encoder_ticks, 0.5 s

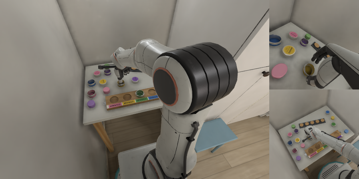R joints -10 5 116 -33 30 30, 631 80 54, -1 0 -100, 99 -14 -1, 64, tips 21 24 177, 34 109 178, 9 109 178, -14 58 93, -31 56 84. Torso joints 417. Camera 17 137 622, 65 -17 -74, -25 -97 0
1934,2110,3366,1678,2386,2385,64,21,24,177,34,109,178,9,109,178,-14,58,93,-31,56,84,417

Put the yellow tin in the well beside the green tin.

1933,2127,3382,1653,2352,2432,52,21,33,177,33,103,178,9,104,177,-14,58,92,-30,56,83,417
